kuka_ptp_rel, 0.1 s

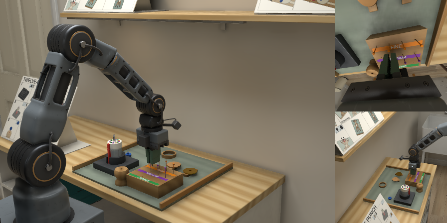R joints 10 19 117 0 44 -4, 450 -65 943, 1 0 -100, -9 -100 0, 4. Torso joints 499. Camera -500 -845 1464, 77 58 -28, 59 -80 -3

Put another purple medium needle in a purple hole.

PTP_REL {A1 -0.02, A2 -0.78, A3 -0.18, A4 0.00, A5 0.95, A6 0.03}
GRIP(0.0)
